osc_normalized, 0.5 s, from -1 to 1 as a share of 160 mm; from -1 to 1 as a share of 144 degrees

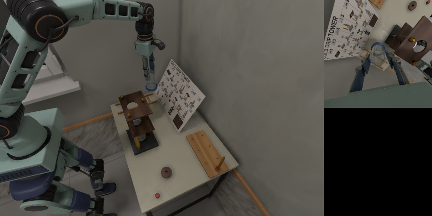R 550 252 384, 0 0 -100, -53 -85 0, 52. Base. Camera 472 -429 874, 12 66 -74, 97 -23 -4

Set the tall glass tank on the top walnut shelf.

[-0.373, -0.418, 0.469, 0.000, 0.000, 0.117, 0.38, 0.000, 0.000, 0.000]
